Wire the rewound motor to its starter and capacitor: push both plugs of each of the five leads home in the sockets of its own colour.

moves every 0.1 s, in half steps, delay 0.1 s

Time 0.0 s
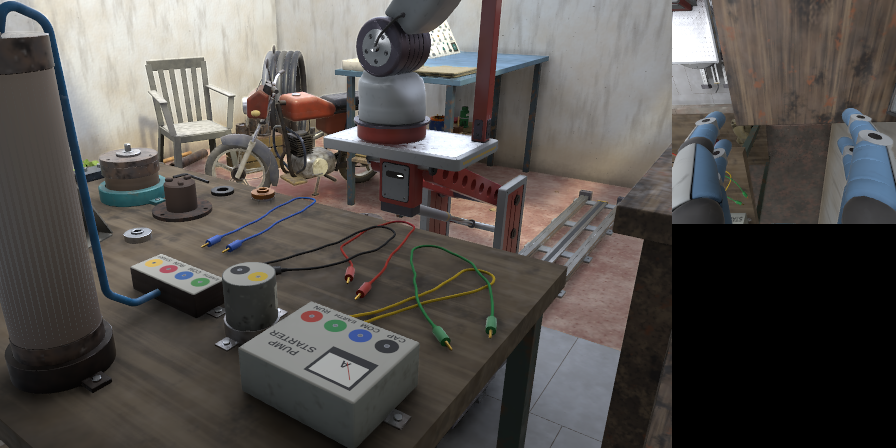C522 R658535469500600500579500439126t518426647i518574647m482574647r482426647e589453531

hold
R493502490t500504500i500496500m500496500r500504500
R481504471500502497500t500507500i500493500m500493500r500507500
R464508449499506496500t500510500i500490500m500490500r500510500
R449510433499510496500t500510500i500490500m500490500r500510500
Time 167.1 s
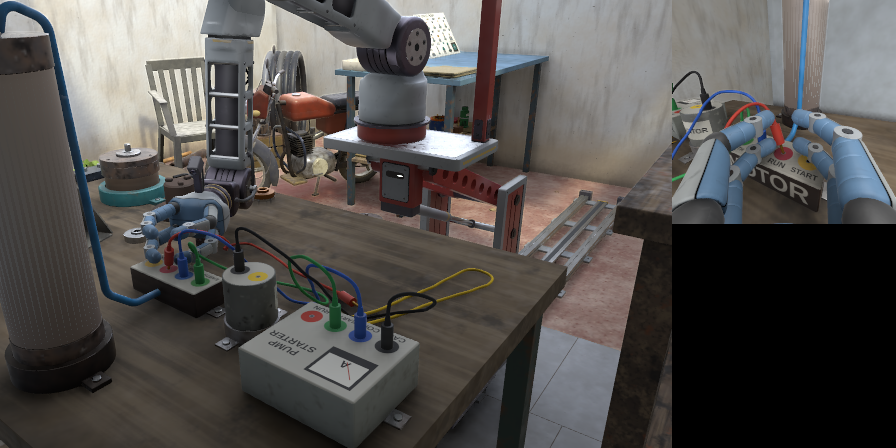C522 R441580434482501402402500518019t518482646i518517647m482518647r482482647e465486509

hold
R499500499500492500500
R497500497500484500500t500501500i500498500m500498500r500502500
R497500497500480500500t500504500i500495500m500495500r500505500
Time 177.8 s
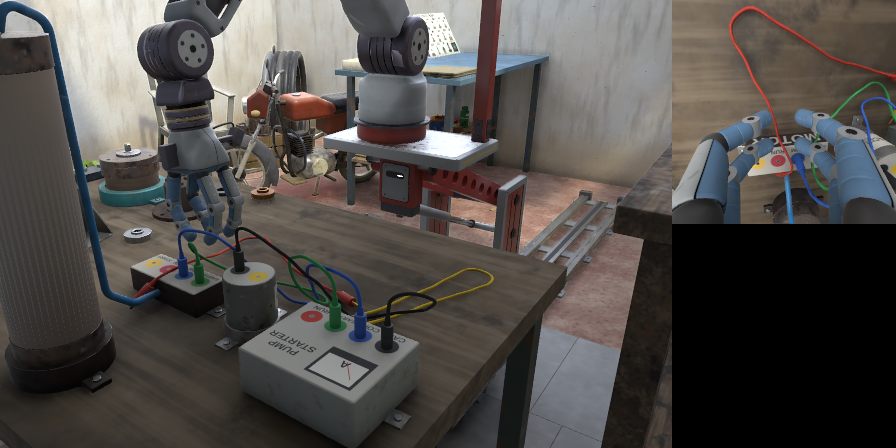C522 R453580445507600495583491445024t518480646i518520647m482520646r482480646e489459512

R501512499511476515500
R500506500505486509500
R500504500
hold
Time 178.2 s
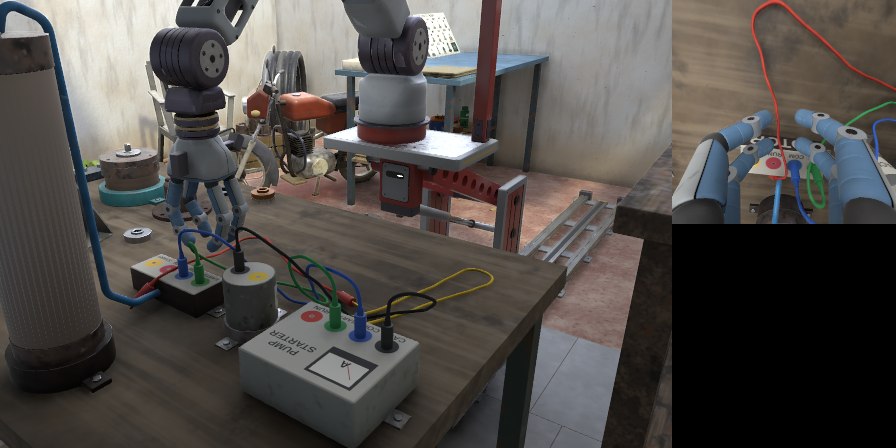C522 R453581445500600500589500454024t518480646i518520647m482520646r482480646e490460510

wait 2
R494516505
R490532510
R491544508
R496542504t500501500i500498500m500499500
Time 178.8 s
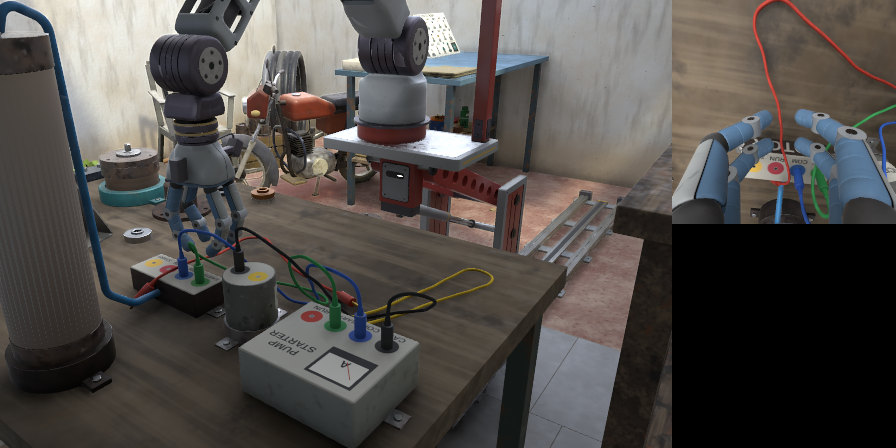C522 R451586446501600500589499454024t518480646i518520647m482520646r482480646e489463508

R499534501t500504500i500495500m500495500r500504500
R500518500
Rt500504500i500495500
R500502500t500504500i500495500m500495500r500504500
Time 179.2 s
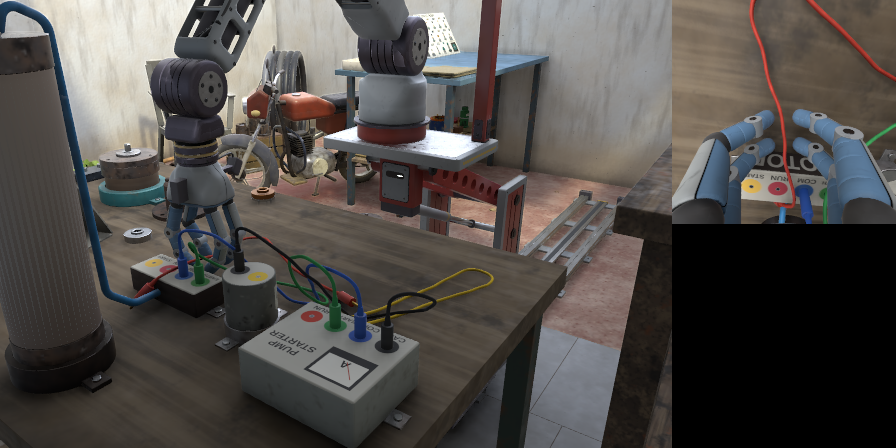C522 R451591447501600500589499454017t518484646i518516647m482516646r482482646e488465507

Rt500504500i500495500m500495500r500504500
Rt500504500i500495500
Rt500504500i500495500m500495500r500504500
Rt500504500i500495500m500495500r500504500
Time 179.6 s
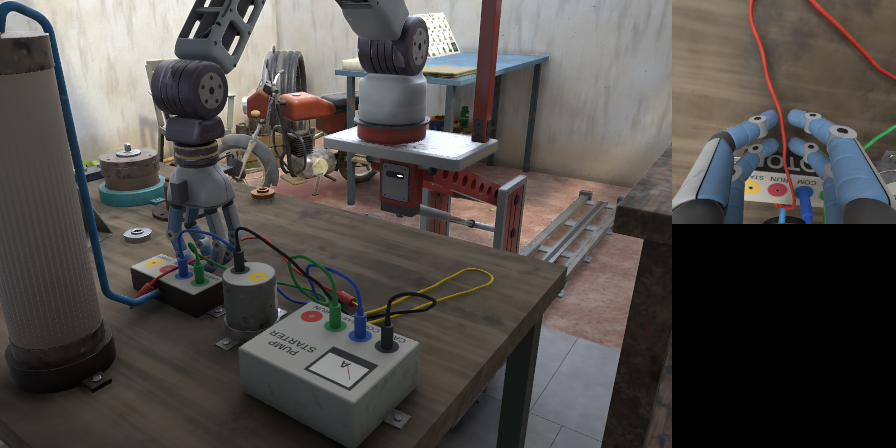C522 R451592447501600500589499454007t518488646i518511647m482512646r482486646e488465507

Rt500504500i500495500m500495500
Rt500504500i500495500m500495500r500504500
Rt500505500i500494499m500495500r500504500
R500498500t500506500i500493499m500495500
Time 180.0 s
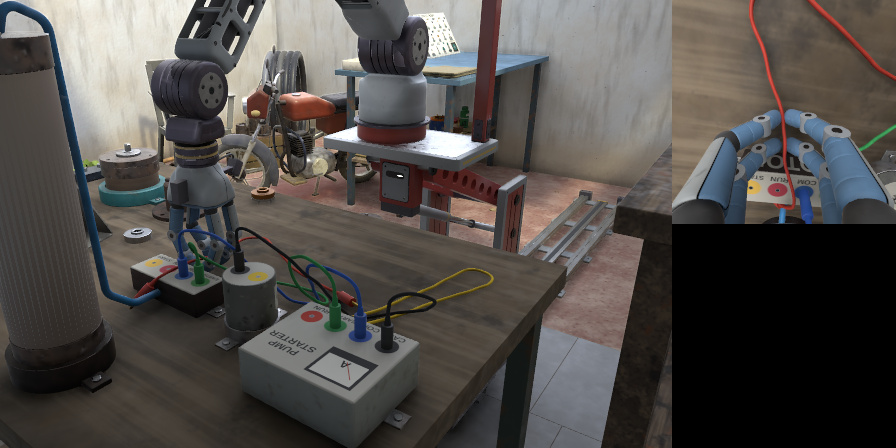C522 R451592447501600500589499454001t518491647i518508648m482506647r482490646e488465507

R500486500t500506499i500492499m500495500r500504500
R499472499t500502499i500497499r500505500
R499454499i500497498r500506500
R499442501m500496499r500507499
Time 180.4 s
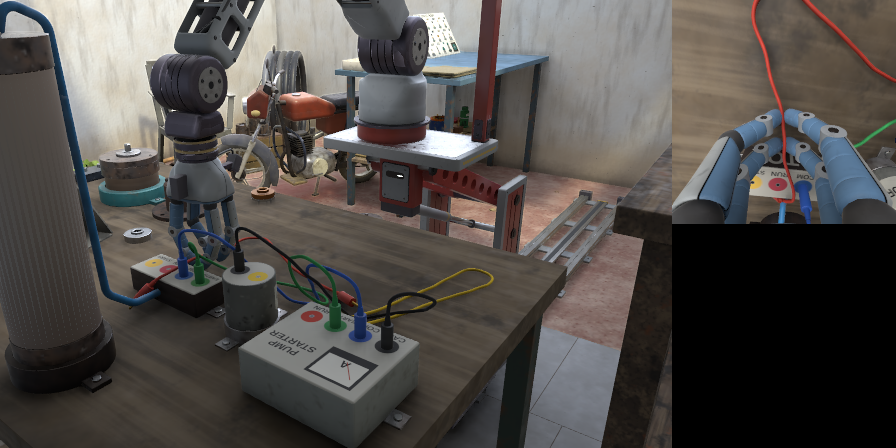C522 R451588447501600500589499454000t519491648i518507649m482504648r482491648e489463509

R500434503r500508498
R500434503t500510496i500485494m500486493r500513494
R503434503t500522488i500468481m500467479r500530481
R504436507t500533478i500454464m500455462r500543465
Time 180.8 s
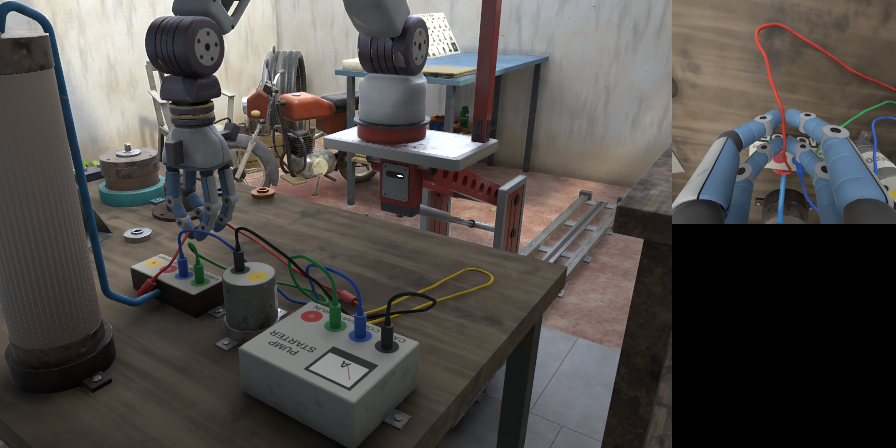C522 R451576447500600500589499454000t519492647i518508648m482505649r482494648e491457512

R512444516t500534475i500453459m500452457r500546460
R520456528i500454461r500545461
R530482538t500532477i500455461m500453458
R535506544
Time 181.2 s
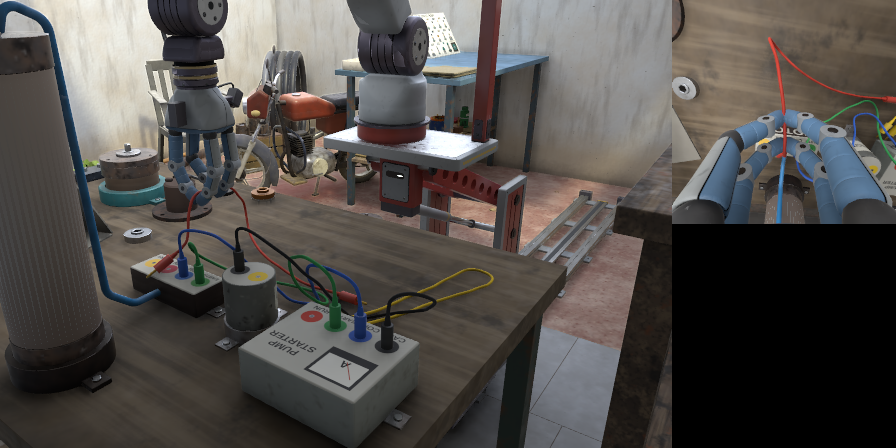C522 R453565450500600500589499454000t518496646i518505647m482504648r482495647e494450518

R538524547
R537526542
R528524534
R520518522
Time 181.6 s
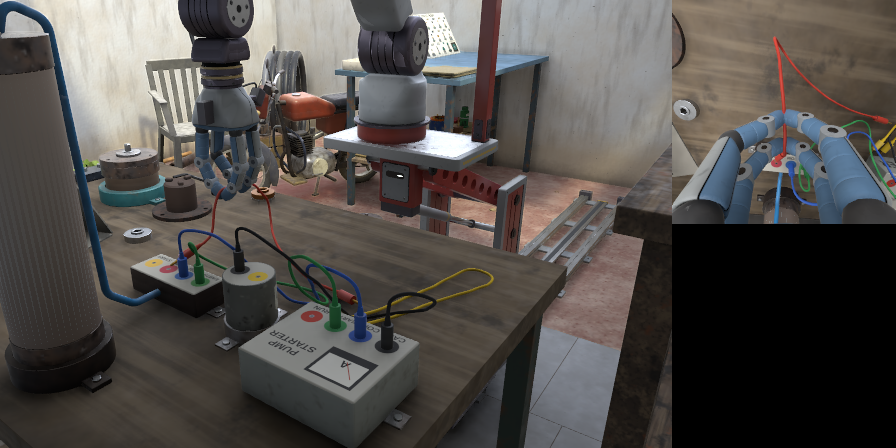C522 R462568460500600500589500454000t518496646i518505647m482504648r482495647e498445523

R509510513
hold
hold
hold
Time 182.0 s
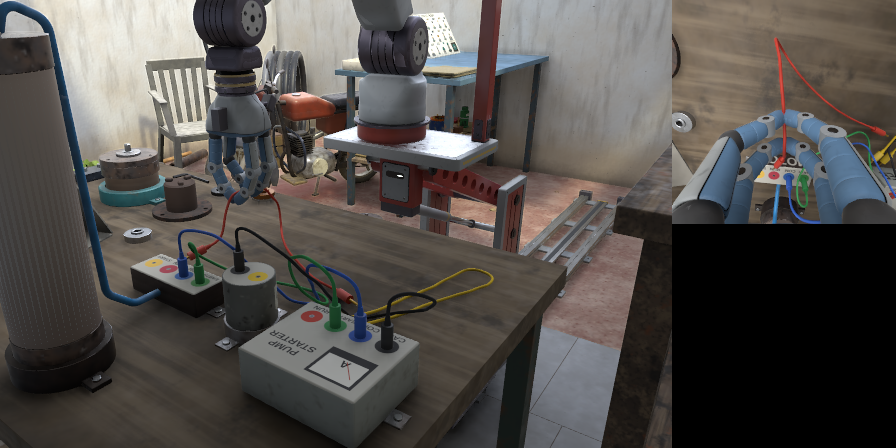C522 R464570462500600500589499454000t518496646i518505647m482504648r482495647e499444523

R507502507
R514508517
R520516530
R524522538
